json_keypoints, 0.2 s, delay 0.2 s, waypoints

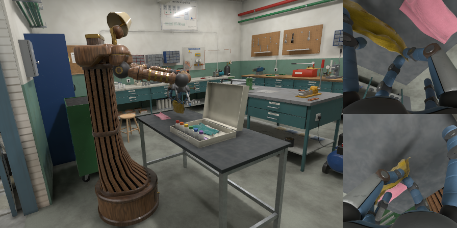R 624 103 181, 0 0 -100, -98 -22 0, 0, tips 0 1 176, 116 0 177, 0 21 175, -116 0 177. L 559 296 182, 0 1 -100, -99 -16 0, 0, tips 0 22 177, 127 0 172, 0 3 174, -115 0 177. Base. Camera 203 -1811 590, 14 96 -26, 99 -16 -5
{"right": {"points": [624.0, 103.0, 301.2, 634.0, 105.0, 181.2, 614.4, 100.6, 181.2], "thumb": [0.0, 1.1, 175.8], "index": [115.6, -0.1, 176.9], "middle": [0.3, 20.8, 175.3], "ring": [-116.0, -0.3, 177.3]}, "left": {"points": [559.4, 294.9, 302.1, 549.5, 293.9, 182.1, 569.3, 297.1, 182.1], "thumb": [0.0, 22.5, 177.0], "index": [127.0, -0.4, 172.4], "middle": [0.0, 2.8, 173.7], "ring": [-115.0, 0.0, 177.0]}, "base": [0.0, 0.0, 0.000]}

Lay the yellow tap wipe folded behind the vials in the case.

{"right": {"points": [629.0, 71.8, 301.2, 638.9, 73.8, 181.2, 619.4, 69.3, 181.2], "thumb": [0.0, 16.0, 164.8], "index": [116.6, -0.2, 176.7], "middle": [0.2, 0.1, 163.1], "ring": [-116.4, -0.3, 176.8]}, "left": {"points": [564.5, 264.2, 312.1, 554.5, 262.8, 192.1, 574.3, 265.8, 192.1], "thumb": [0.0, 18.4, 174.2], "index": [128.9, -0.5, 171.5], "middle": [0.0, 6.9, 170.6], "ring": [-114.9, 0.0, 176.9]}, "base": [-0.3, 0.4, 0.000]}
